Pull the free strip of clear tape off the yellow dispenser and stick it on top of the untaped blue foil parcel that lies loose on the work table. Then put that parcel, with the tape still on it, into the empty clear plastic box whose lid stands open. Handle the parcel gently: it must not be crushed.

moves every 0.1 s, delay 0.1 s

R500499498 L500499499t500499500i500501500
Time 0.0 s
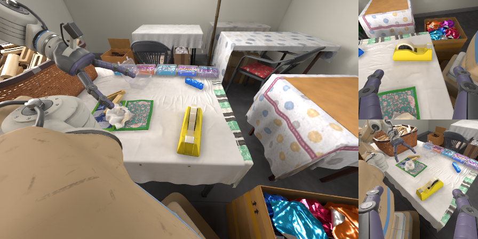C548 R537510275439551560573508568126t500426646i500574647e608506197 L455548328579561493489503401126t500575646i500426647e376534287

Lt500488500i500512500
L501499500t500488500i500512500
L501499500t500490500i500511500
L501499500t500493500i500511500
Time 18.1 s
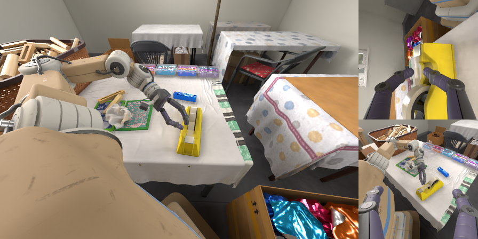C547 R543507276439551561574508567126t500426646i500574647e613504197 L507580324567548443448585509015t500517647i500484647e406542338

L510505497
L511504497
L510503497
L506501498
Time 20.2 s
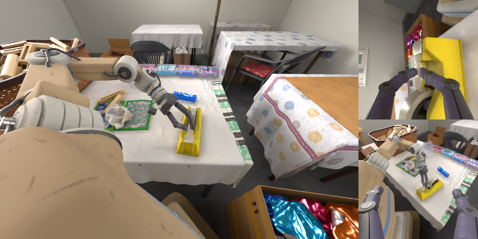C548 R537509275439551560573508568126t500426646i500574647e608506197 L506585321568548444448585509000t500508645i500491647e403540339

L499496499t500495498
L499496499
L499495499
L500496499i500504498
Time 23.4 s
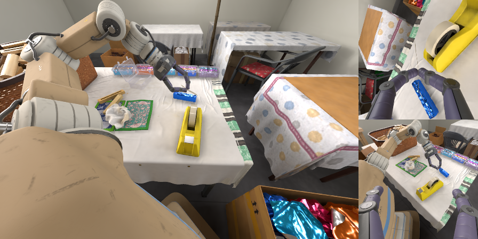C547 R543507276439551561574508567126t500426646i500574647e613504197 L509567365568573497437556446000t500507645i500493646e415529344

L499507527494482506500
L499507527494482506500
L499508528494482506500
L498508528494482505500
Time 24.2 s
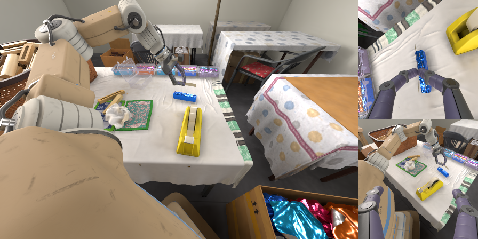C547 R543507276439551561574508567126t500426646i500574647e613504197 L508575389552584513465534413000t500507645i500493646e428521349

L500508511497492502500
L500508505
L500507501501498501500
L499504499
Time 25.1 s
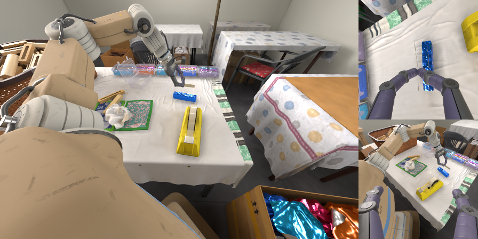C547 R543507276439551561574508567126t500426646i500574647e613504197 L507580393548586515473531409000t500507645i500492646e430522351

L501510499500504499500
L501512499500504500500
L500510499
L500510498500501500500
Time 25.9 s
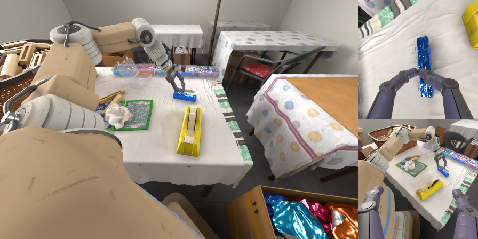C547 R543507276439551561574508567126t500426646i500574647e613504197 L508589393549586512469531410000t500507645i500492646e430526351

L500500498i500502499
L500497497498501500500t500499500i500501500
L499495497495501500500t500501500i500499500
L499495497494500500500t500504500i500497500
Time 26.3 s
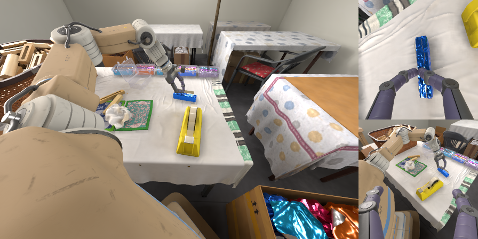C547 R543507276439551561574508567126t500426646i500574647e613504197 L508589393549586509468528409000t500507646i500492646e431525351

L499496496495500500500t500506500i500495500
L499497495495500499500t500519500i500484500
L499498495494501499500t500526499i500481500
L499501494494501500500t500524499
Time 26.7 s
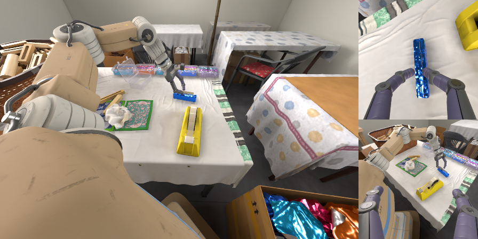C547 R543507276439551561574508567126t500426646i500574647e613504197 L507589391550586502468520407029t500525646i500479646e432525352

L500502493494500500500t500516499
L500501492494500500500
L500499491495500500500t500502500
L500498491495501500500t500498500
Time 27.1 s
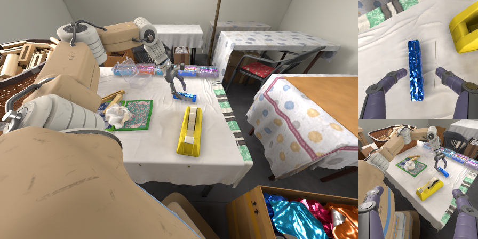C547 R543507276439551561574508567126t500426646i500574647e613504197 L507590389550586495468513406053t500541645i500471646e434525352

L500497491494501500500t500495501
L501497492494500500500t500494501
L500497492494500500500t500494501
L500497492495501500500t500495501
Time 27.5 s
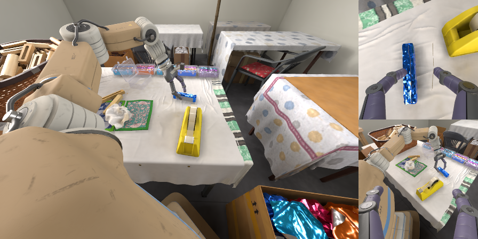C547 R543507276439551561574508567126t500426646i500574647e613504197 L508589385550585487467504406047t500534646i500471646e436525353

L501496492495501500500t500495500
hold
Lt500497500
hold
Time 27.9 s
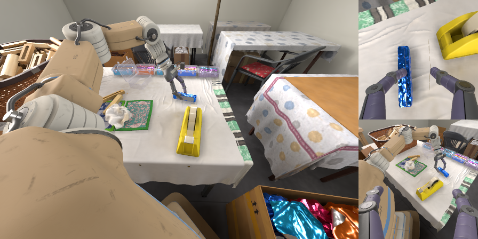C547 R543507276439551561574508567126t500426646i500574647e613504197 L508589384550585482467500406042t500530646i500471646e437524353

hold
hold
L500495498502501500500i500509500
L499491498504503501500i500511500
L499486498507504502500i500511500
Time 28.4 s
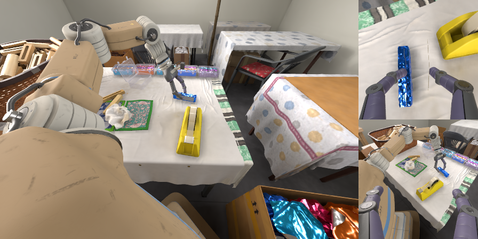C547 R543507276439551561574508567126t500426646i500574647e613504197 L508588384550585483466502406037t500528646i500475646e437523353

L500483498510506503500t500497500i500500499e503485497
L502482499512507504500t500494498i500502498e504484497
L503484499514509505500t500494499
L505489500515509505500t500494499i500505499
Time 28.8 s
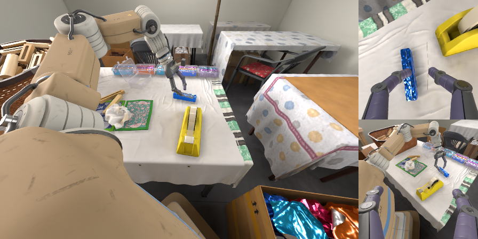C547 R543507276439551561574508567126t500426646i500574647e613504197 L508583384545589490458511410028t500525646i500480645e436519352

L505492501515509505500
L505494501515510505500t500497500i500504500
L505494501515510505500t500497500i500503500
L505494501515509505500t500497500i500503500
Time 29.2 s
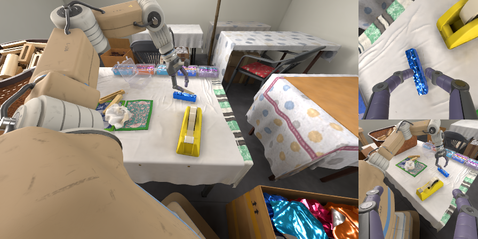C547 R543507276439551561574508567126t500426646i500574647e613503197 L510579385538592506443528423017t500519645i500485644e438515351

L505494501516509504500t500497500i500503500
L505494501516510504500t500497500i500503500
L505494501515510505500t500497499i500503499
L505495501515509505500t500497499i500503499
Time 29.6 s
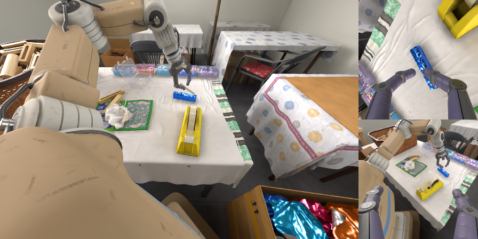C547 R543507276439551561574508567126t500426646i500574647e613503197 L511578387534592520433539437011t500516645i500488644e439514351

L505495500516509505500t500497500i500503500
L503496500516510505500i500502500
L502497499515510505500i500502500
L502499499515509504500t500504502i500493503e502496499
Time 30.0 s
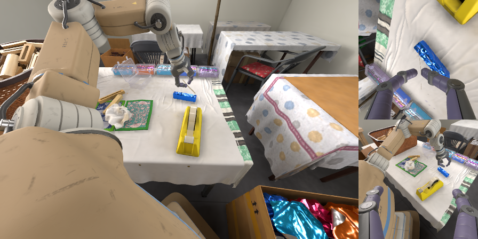C547 R543507276439551561574508567126t500426646i500574647e613503197 L513576388531588536422545457004t500512644i500491644e440512350

L502499499515509504500t500506502
L501499499515510505500i500494502
L501499499515510505500t500503501
L502499499515509505500
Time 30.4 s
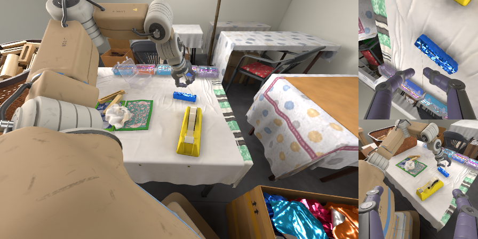C547 R543507276439551561574508567126t500426646i500574647e613504197 L514577389532580551414547481015t500517646i500485647e440512350

L502499499516509505500
L501499499516510505500
L501499499515510505500t500499500
L501499499514509504500
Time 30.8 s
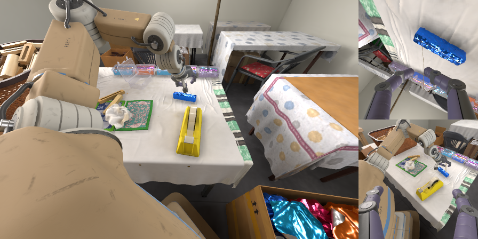C547 R543507276439551561574508567126t500426646i500574647e613504197 L515576389535569564409542504017t500518647i500485647e440513351

L501499499514508504500t500498500
L500500499513507503500t500499499e499512504
L500500499510506503500t500499499
L500499499507505502500
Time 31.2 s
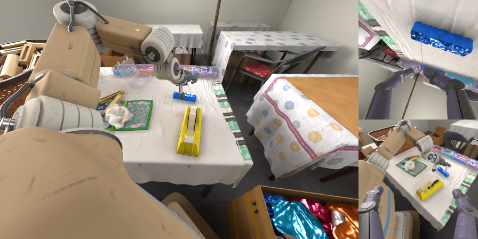C547 R543507276439551561574508567126t500426646i500574647e613504197 L516577389538559571409536520015t500517647i500485647e440515352

L500498499505503502500t500499500
L500498499503501501500
hold
hold
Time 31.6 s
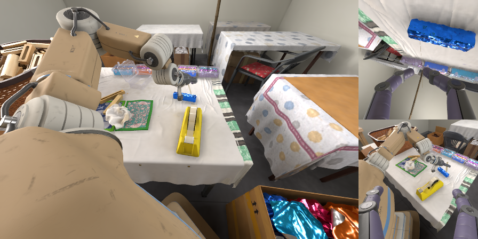C547 R543507276439551561574508567126t500426646i500574647e613504197 L516577390540555573409531527014t500516646i500485647e439517352

hold
L499501498501501501500
L498504497501501502500t500501500
L497506497501501503500
L497506498501500504500
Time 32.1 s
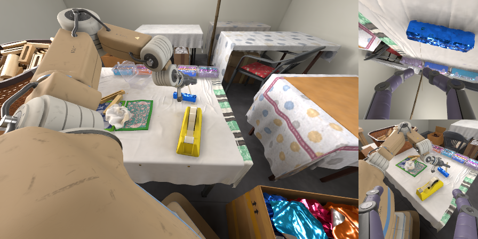C548 R537510275439551560573508568126t500426646i500574647e608506197 L508581388539555574408529527014t500516646i500485647e432521350

L496507499502500505500
L496506499502500506500
L496506499502500507500
L496506499502500507500
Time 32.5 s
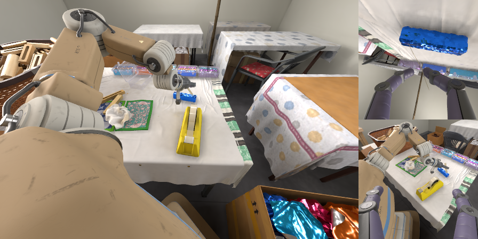C547 R543507276439551561574508567126t500426646i500574647e613504197 L514582389536556575407522529015t500516646i500485647e443518353

L496506498502500507500
L495505499503500507500
L495505499503499507500
L495506499502499507500
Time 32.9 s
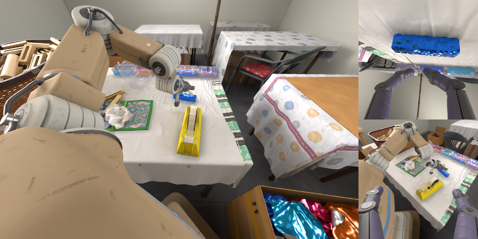C547 R543507276439551561574508567126t500426646i500574647e613504197 L512585390531557576405512529015t500516646i500485647e447517353

L495506498502500507500t500499500
L495506498502500507500
L496505499502500507500e519495498
L496505499502500507500e520494497
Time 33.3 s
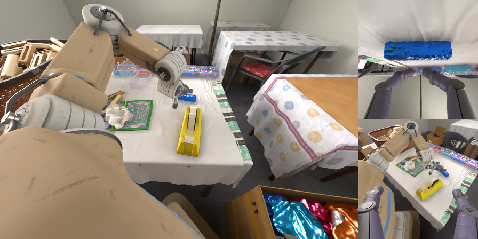C547 R543507276439551561574508567126t500426646i500574647e613504197 L510588390525557578404502529014t500516646i500485647e454517354

L496503499502500507500e519495497
L495503499502500507500e518496497
hold
Lt500501500
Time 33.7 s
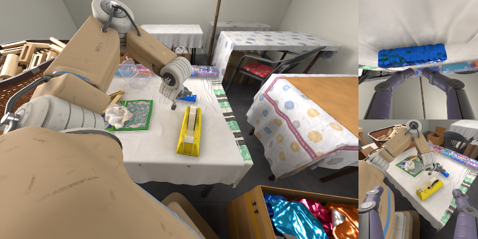C547 R543507276439551561574508567126t500426646i500574647e613503197 L508590390519557580405491529014t500516646i500485647e461514352

hold
hold
hold
hold
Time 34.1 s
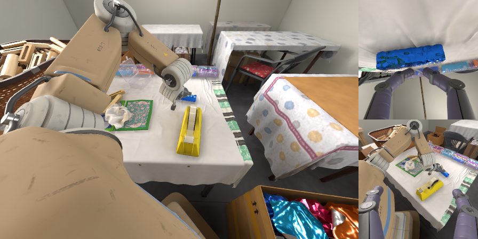C547 R543507276439551561574508567126t500426646i500574647e613503197 L508590390519557580405490529015t500516646i500485647e461513352

L499498498
L499498497
hold
L500499498
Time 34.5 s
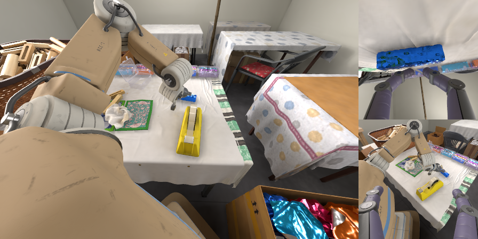C547 R543507276439551561574508567126t500426646i500574647e613503197 L507590389519557580405490529015t500517646i500485647e461513352

L500500498t500499500
L499500499
L499500499
L500501499
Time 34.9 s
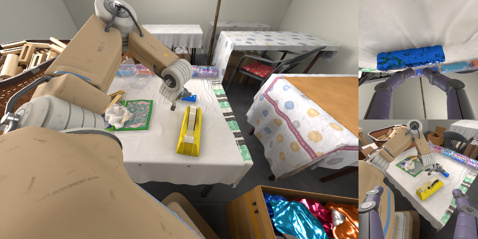C547 R543507276439551561574508567126t500426646i500574647e613503197 L507590389519557580405490529015t500516646i500484647e462513352

hold
Lt500502500i500497500
L498500499t500503500
Lt500505499i500494500
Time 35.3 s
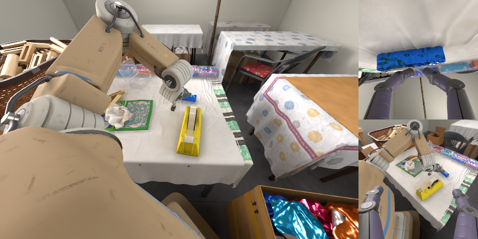C548 R537509275439551560573508568126t500426646i500574647e608506197 L500593388518557580405490528016t500517646i500484646e455516350

L497499499t500505500i500494501
L496499500t500507500i500490501
L496499500t500506500i500491501
L496500499t500507500i500489501
